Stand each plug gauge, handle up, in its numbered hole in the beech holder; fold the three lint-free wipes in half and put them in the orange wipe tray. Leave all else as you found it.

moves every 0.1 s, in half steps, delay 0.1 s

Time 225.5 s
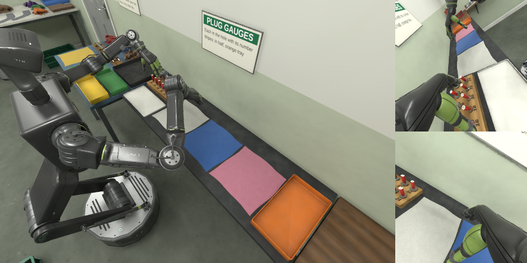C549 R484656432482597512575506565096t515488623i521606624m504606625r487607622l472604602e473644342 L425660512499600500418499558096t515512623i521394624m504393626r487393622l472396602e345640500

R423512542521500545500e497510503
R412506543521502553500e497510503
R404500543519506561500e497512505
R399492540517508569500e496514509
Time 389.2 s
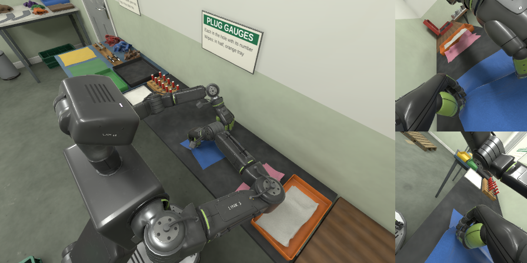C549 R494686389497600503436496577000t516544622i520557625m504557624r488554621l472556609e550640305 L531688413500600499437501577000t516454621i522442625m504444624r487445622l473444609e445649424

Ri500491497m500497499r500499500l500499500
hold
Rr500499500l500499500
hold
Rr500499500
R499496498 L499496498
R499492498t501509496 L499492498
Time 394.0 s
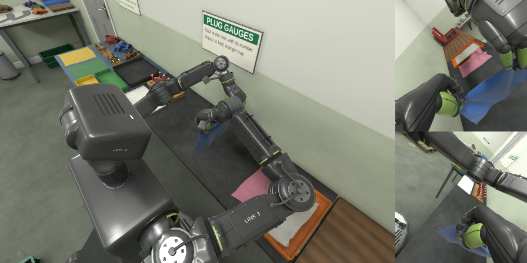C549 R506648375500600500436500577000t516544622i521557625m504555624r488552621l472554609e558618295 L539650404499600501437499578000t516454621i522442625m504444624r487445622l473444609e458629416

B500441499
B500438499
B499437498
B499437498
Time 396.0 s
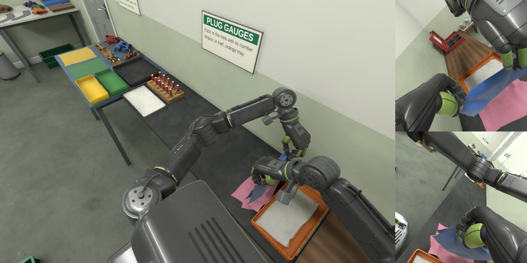C549 R550648320500600500437500578000t516544622i521557625m504555624r488552621l472554609e603618239 L584650348499600501438499578000t516454621i522442625m504444624r487445622l473444609e503629360

hold
hold
hold
hold
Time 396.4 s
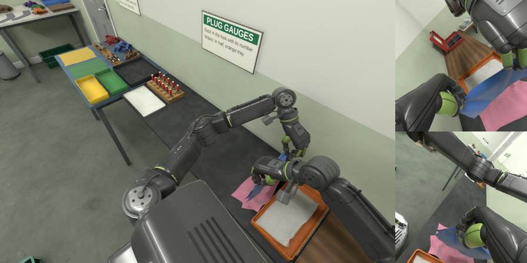C549 R550648320500600500437500578000t516544622i521557625m504555624r488552621l472554609e603618239 L584650348499600501438499578000t516454621i522442625m504444624r487445622l473444609e503629360

hold
hold
hold
hold
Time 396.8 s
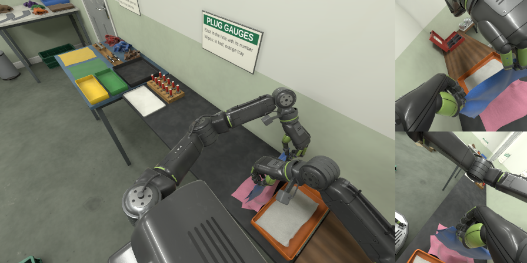C549 R550648320500600500437500578000t516544622i521557625m504555624r488552621l472554609e603618239 L584650348499600501438499578000t516454621i522442625m504444624r487445622l473444609e503629360

hold
hold
hold
hold
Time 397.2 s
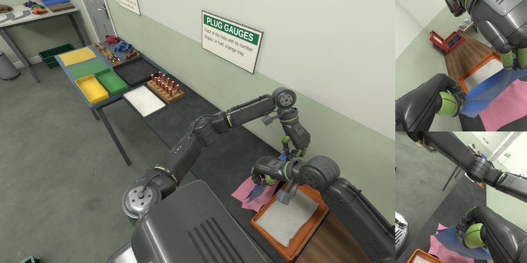C549 R550648320500600500437500578000t516544622i521557625m504555624r488552621l472554609e603618239 L584650348499600501438499578000t516454621i522442625m504444624r487445622l473444609e503629360

hold
hold
hold
hold
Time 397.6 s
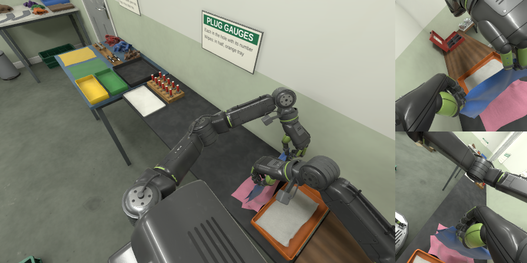C549 R550648320500600500437500578000t516544622i521557625m504555624r488552621l472554609e603618239 L584650348499600501438499578000t516454621i522442625m504444624r487445622l473444609e503629360

hold
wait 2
R501498496 L502498494
R504498493 L504498493
R504498491 L507498489
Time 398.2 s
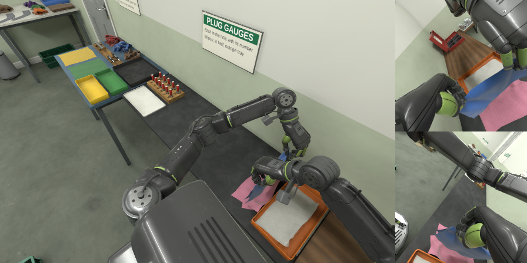C549 R550648320500600500437500578000t516544622i521557625m504555624r488552621l472554609e603618238 L584650348499600501438499578000t516454621i522442625m504444624r487445622l473444609e504629360

R507498489 L507498487
R510498486 L510498486
R510498484 L512498485
R510498484 L513496481
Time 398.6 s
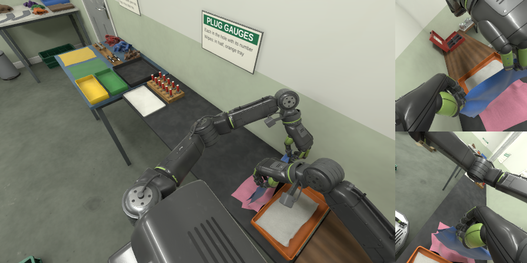C549 R552648318500600500437500578000t516544622i521557625m504555624r488552621l472554609e604619236 L586650346499600501438499578000t516454621i522442625m504444624r487445622l473444609e505629359

R512498485 L513496481
R515498483 L515498481
R515498483 L516500479
R513498481 L516498479
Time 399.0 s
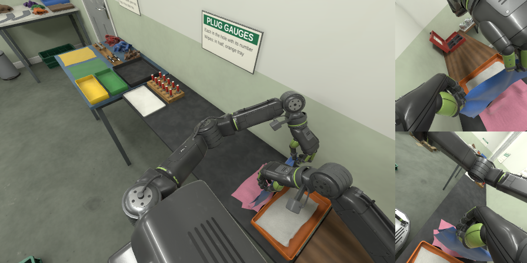C549 R555648315500600500437500578000t516544622i521557625m504555624r488552621l472554609e605619232 L589650342499600501438499578000t516454621i522442625m504444624r487445622l473444609e508628357

R513498481 L516496479
R515498483 L516498479
R513500483 L516498479
R513502483 L515498481
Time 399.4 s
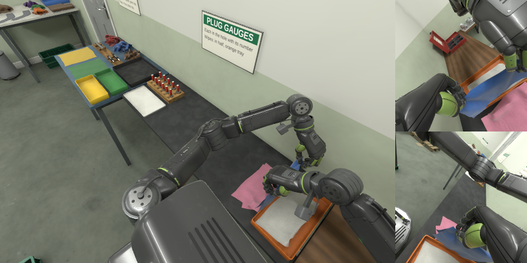C549 R559648311500600500437500578000t516544622i521557625m504555624r488552621l472554609e607620228 L593650338499600501438499578000t516454621i522442625m504444624r487445622l473444609e512628354

R512506485 L515502481
R509510488 L513508483
R504514491 L509514488
R502518494 L504520491
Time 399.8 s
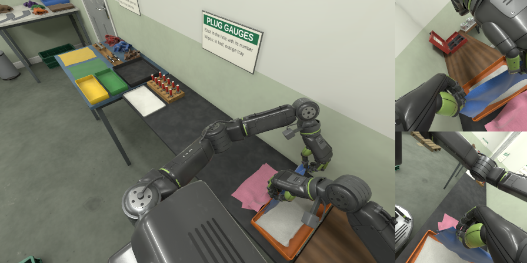C549 R562649308500600500437500578000t516544622i521557625m504555624r488552621l472554609e608622224 L597651334499600501438499578000t516454621i522442625m504444624r487445622l473444609e515627351

R501520498 L502522494
R499522498 L499524498
R498520499 L498524499
R498520499e502506494 L498524499
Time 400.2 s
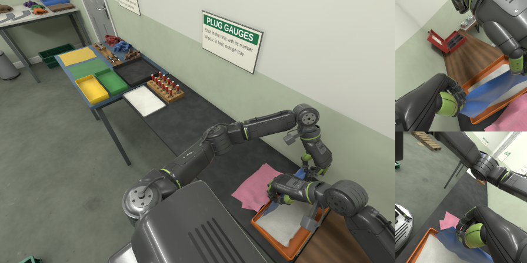C549 R562654307500600500437500578000t516544622i521557625m504555624r488552621l472554609e608625223 L598656333499600501438499578000t516454621i522442625m504444624r487445622l473444609e515631351

R498520499 L498524499
R499520498 L498522499
R499520496 L499522498
R502518494 L499522496
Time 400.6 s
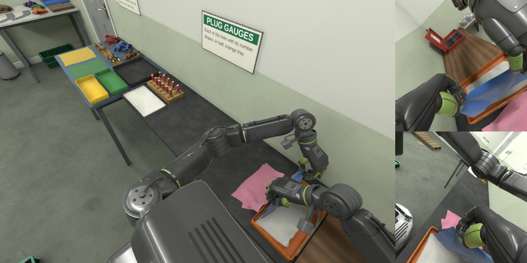C549 R562659307500600500437500578000t516544622i521557625m504555624r488552621l472554609e608627222 L598662333499600501438499578000t516454621i522442625m504444624r487445622l473444609e514634351

R502516492 L502520492
R504516493 L504518491
R503514495 L504516493
R502512494 L503512495
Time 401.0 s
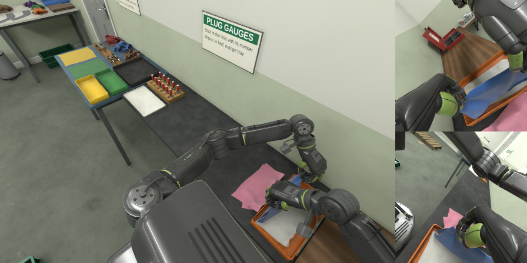C549 R563663306500600500437500578000t516544622i521557625m504555624r488552621l472554609e608629220 L599667332499600501438499578000t516454621i522442625m504444624r487445622l473444609e515637350

R499510496 L501510496
R499506498 L499508496e502498501
R501504498 L499506498
hold
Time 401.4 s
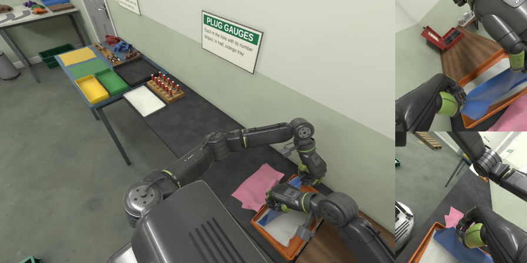C549 R564666305500600500437500578000t516544622i521557625m504555624r488552621l472554609e608631219 L600670331499600501438499578000t516454621i522442625m504444624r487445622l473444609e515638350

R498500499
hold
hold
hold
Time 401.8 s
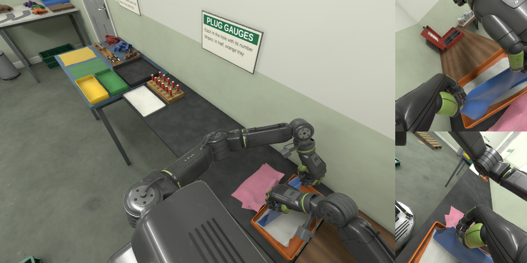C549 R564666305500600500437500578000t516544622i521557625m504555624r488552621l472554609e608631219 L600670331499600501438499578000t516454621i522442625m504444624r487445622l473444609e515637350

hold
hold
L496498499
hold
hold
L498498499
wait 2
R498500499 L499500498
R499502498 L499500496
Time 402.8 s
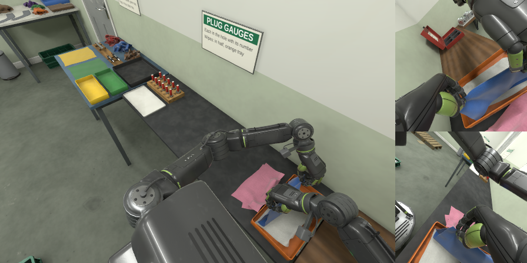C549 R564666305500600500437500578000t516544622i521557625m504555624r488552621l472554609e608631219 L599670331499600501438499578000t516454621i522442625m504444624r487445622l473444609e515638350

R501506496 L502504494
R504508493 L504506493
R505508487 L506508491
R508508486 L507508487
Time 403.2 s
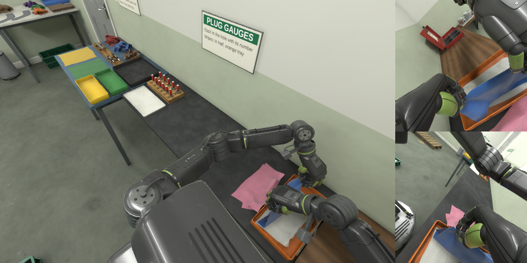C549 R565668304500600500437500578000t516544622i521557625m504555624r488552621l472554609e608632218 L601672330499600501438499578000t516454621i522442625m504444624r487445622l473444609e515638350

R510510484 L508508486
R513510483 L510508484
R513510481 L510508484
R511510480 L510510484
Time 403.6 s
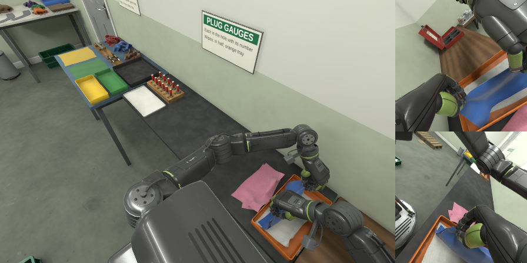C549 R568671301500600501437500578000t516544622i521557625m504555624r488552621l472554609e609633214 L603674327499600501438499578000t516454621i522442625m504444624r487445622l473444609e517639347

R511512482 L510512484
R512512485 L510512486
R512514485 L508510486
R510514484 L508512486
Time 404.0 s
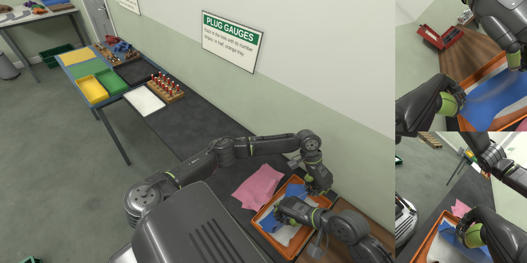C549 R571674297500600501437500578000t516544622i521557625m504555624r488552621l472554609e609635208 L606677323499600501438499579000t516454621i522442625m504444624r487445622l473444609e520640345

R510514484e499502479 L510512486
R510514484e499502479 L510512486
R510516484e499506479 L507514487
R510518484e498508483 L505516487
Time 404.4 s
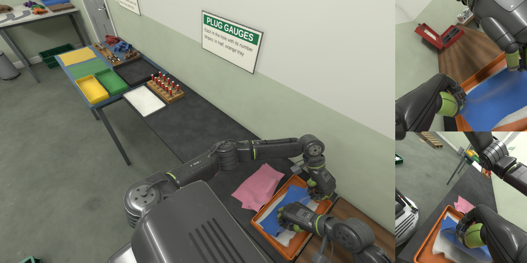C549 R574678293500600501437499578000t516544622i521557625m504555624r488552621l472554609e609636204 L608680320499600501438499578000t516454621i522442625m504444624r487445622l473444609e522640342

R510516486 L507514487
R507516487 L507516489
R507518487 L504518491500498500500
R507518487 L504516491
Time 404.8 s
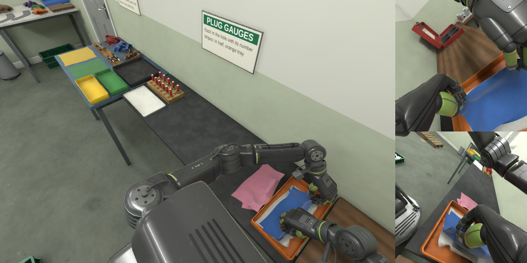C549 R577682290500600501437499578000t516544622i521557625m504555624r488552621l472554609e608638200 L610684317499600501438499578000t516454621i522442625m504444624r487445622l473444609e524642339

R507516489 L504514493
R507514489 L504514493
R504514491 L502512494
R503510495 L499510496
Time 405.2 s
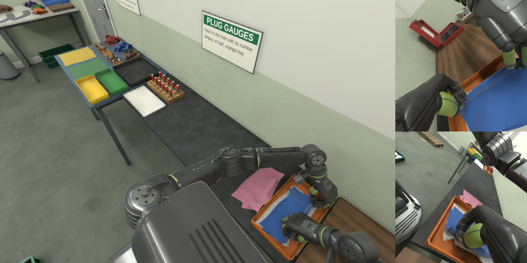C549 R579686288500600501437500578000t516544622i521557625m504555624r488552621l472554609e608639197 L612688316499600501437498578000t516454621i522442625m504444624r487445622l473444609e525644337

R501506498 L499506498
R499502498 L499502498
hold
R498498499
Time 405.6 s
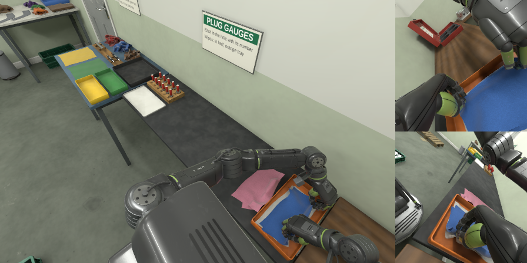C549 R579687287500600500437500578000t516544622i521557625m504555624r488552621l472554609e607640195 L612690315499600501438499578000t516454621i522442625m504444624r487445622l473444609e525644336

hold
L498498501
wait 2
R496496501 L496494501
R495492503 L495490503498502499500
R492486506 L492486506
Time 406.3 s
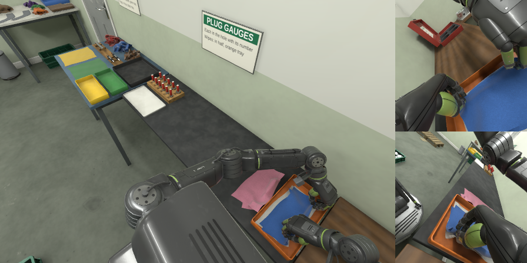C549 R579687287500600500437500578000t516544622i521557625m504555624r488552621l472554609e607640195 L612689315499600501438499578000t516454621i522442625m504444624r487445622l473444609e525644336

R489482510 L490482508500502500500
R487478511 L489478512500504500500
R486474513 L489474512499504498500
R486472515 L486472515499504498500
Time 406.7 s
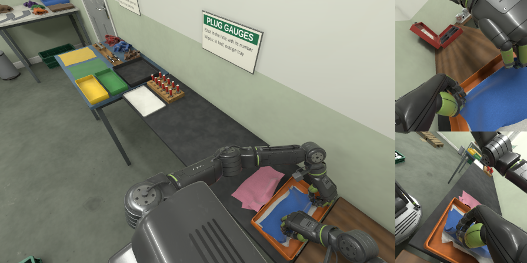C549 R577683289500600500437500578000t516544622i521557625m504555624r488552621l472554609e608639198 L611686317499600500440500580000t516454621i522442625m504444624r487445622l473444609e525643337

R483470516 L485470517498504499500
R483468516 L486468515498506499500
R483468516 L483468516499506498500
R483470516 L483470518499504498500
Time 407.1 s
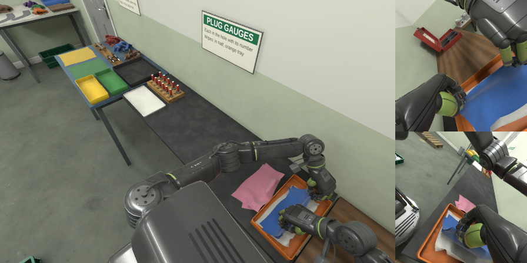C549 R574677292500600500437500578000t516544622i521557625m504555624r488552621l472554609e609637202 L608679321500600499443501582000t516454621i522442625m504444624r487445622l473444609e523641340

R481472518e503480528 L483472518500504500500
R481470518e503480528 L483472516500506500500e493482511
R481470518 L483470518498506499500e491480512
R483470518 L482470520499504498500
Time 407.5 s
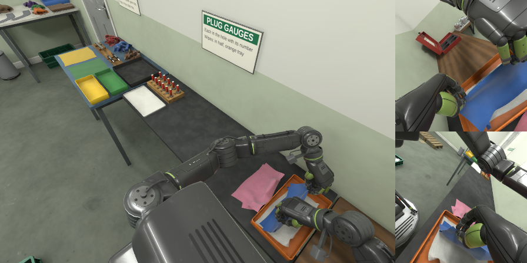C549 R571671296500600500437500578000t516544622i521557625m504556624r488552621l472554609e609633207 L605673325501600498446502584000t516454621i522442625m504444624r487445622l473444609e521639344

R483474518 L482474520499504498500
R480472520 L483472518498506499500
R481472518 L483472518498506499500
R481472518 L480474520
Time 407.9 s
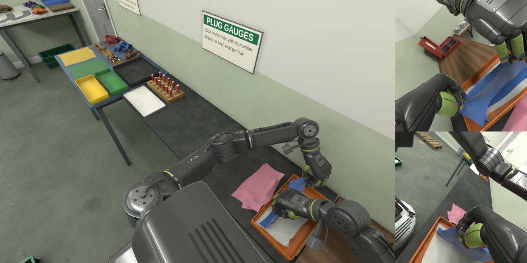C549 R567665301500600500437500578000t516544622i521557625m504556624r488552621l472554609e609631213 L602668329502600497449504586000t516454621i522442625m504444624r487445622l473444609e519636346

R480474520 L480474520499504498500
R480476520 L483476518499506498500
R483476516 L483478516
R486480513 L486482513500502500500
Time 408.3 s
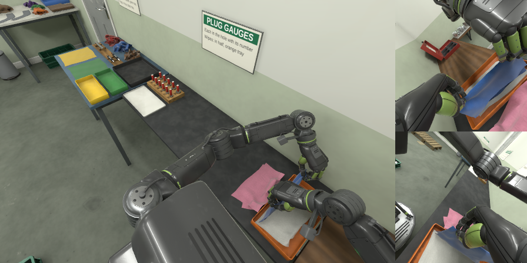C549 R563660305500600500437500578000t516544622i521557625m504556624r488552621l472554609e609628219 L598663333503600496452505588000t516454621i522442625m504444624r487445622l473444609e517634349

R489484512500498500500 L487484509500504500500
R492488508 L490488506
R493492502500500500500 L495492505
hold
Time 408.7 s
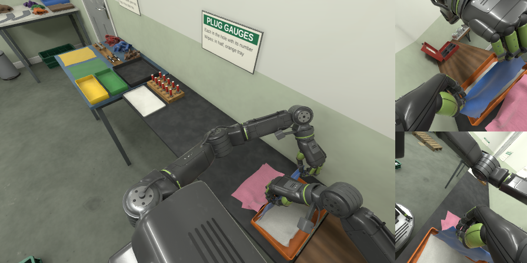C549 R562657307500600500436500577000t516544622i521557625m504556624r488552621l472554609e608626223 L596660336503600495454505588000t516454621i522442625m504444624r487445622l473444609e516633350

R498498499
hold
hold
hold
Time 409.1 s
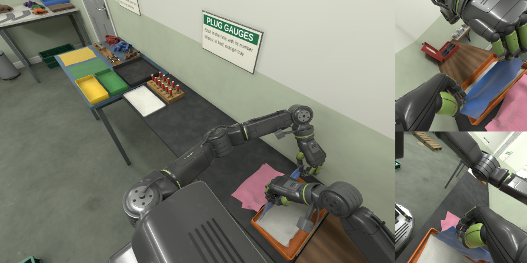C549 R561657307500600500437500577000t516544622i521557625m504556624r488552621l472554609e608626223 L596660336503600495454505588000t516454621i522442625m504444624r487445622l473444609e516632350

hold
hold
hold
hold
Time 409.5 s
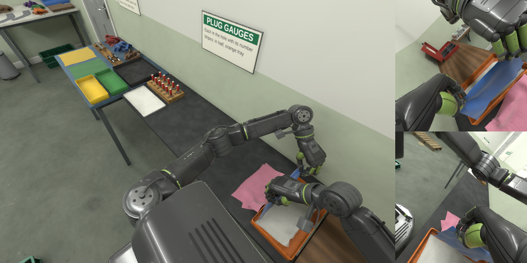C549 R561657307500600500437500577000t516544622i521557625m504556624r488552621l472554609e608626223 L596660336503600496454505588000t516454621i522442625m504444624r487445622l473444609e516632350

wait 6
R498500499 L499500498
R499502498 L499502496
R499504498 L502504492
R498506499 L502506492
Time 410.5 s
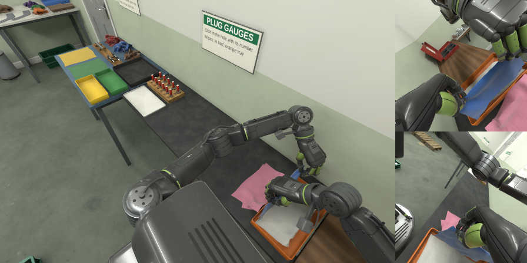C549 R562657307500600500437500577000t516544622i521557625m504556624r488552621l472554609e608626223 L597661335503600496454505588000t516454621i522442625m504444624r487445622l473444609e516633350

R498506499 L502508492
R500508500 L502510494
R501512498 L501512496
R501512498 L502514494
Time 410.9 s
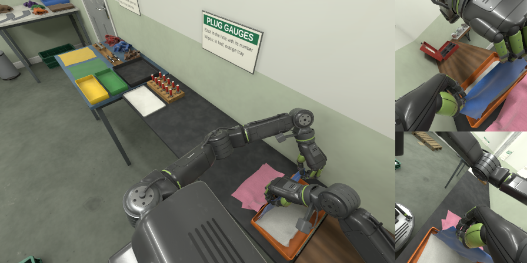C549 R562659307500600500437500577000t516544622i521557625m504556624r488552621l472554609e608627223 L598663334503600496454505588000t516454621i522442625m504444624r487445622l473444609e517634349

R501512496 L504512491
R504510491 L507510487
R505510487 L508510486
R505512489 L508512486
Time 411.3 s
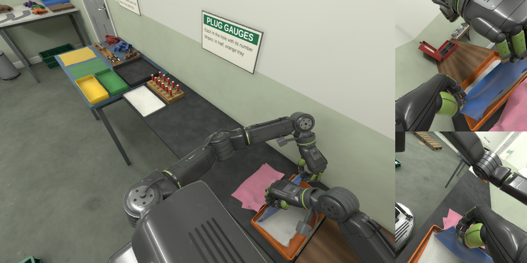C549 R563662306500600500437500577000t516544622i521557625m504556624r488552621l472554609e608629221 L599666332503600496454505588000t516454621i522442625m504444624r487445622l473444609e518635348

R504516493 L507512487
R503516495e500506492 L505516489
R502516494e500504494 L503518490
R503516495e500506492 L504516491
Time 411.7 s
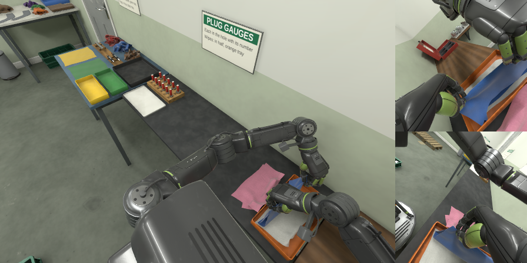C549 R564666305500600500437500577000t516544622i521557625m504556624r488552621l472554609e608631219 L601670330503600496454505588000t516454621i522442625m504444624r487445622l473444609e519636346

R504516493 L504514491
R507510489 L505510489
R508508484 L505510487
R511508482 L507508487
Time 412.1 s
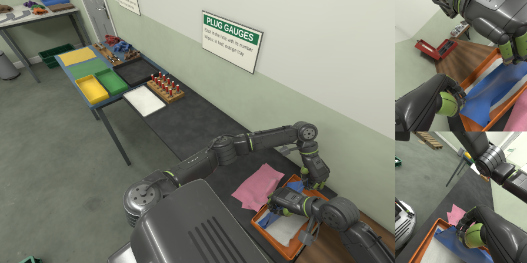C549 R566669303500600500437500577000t516544622i521557625m504556624r488552621l472554609e609632216 L603673327503600496454505589000t516454621i522442625m504444624r487445622l473444609e520638345

R510510484 L507508487
R510512486 L507508487
R510512486 L507510489
R507512487 L507510489
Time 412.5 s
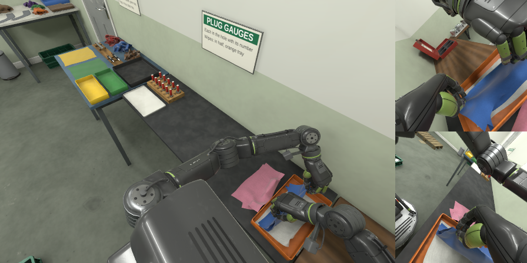C549 R569672299500600500437500577000t516544622i521557625m504556624r488552621l472554609e609634212 L605676325503600496454505589000t516454621i522442625m504444624r487445622l473444609e522638342

R507512487 L505510489
R507512487 L504510491
R507514487 L504512493
R507514487 L504514493
